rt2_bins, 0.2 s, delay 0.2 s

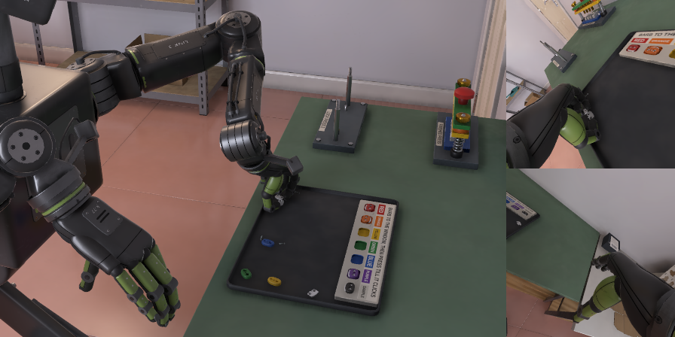R 384 -274 211, 0 0 -100, 100 0 0, 96, tips 15 -12 123, 21 106 124, 4 106 125, -13 107 122, -28 104 102. L 414 274 1, 1 3 -100, -28 -96 -3, 12, tips 18 -28 107, 17 -66 108, 6 -43 74, -10 -40 66, -21 -39 59. Base. Camera 745 -843 789, -28 81 -52, 94 33 0

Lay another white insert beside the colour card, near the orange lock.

0 128 128 128 128 128 128 0 128 128 128 128 128 128 128 128 128 128 128 128 128 128 128 127 125 128 128 128 130 224 128 128 128 128 128 128 128 128 128 128 128 128 128 128 128 128 128 128
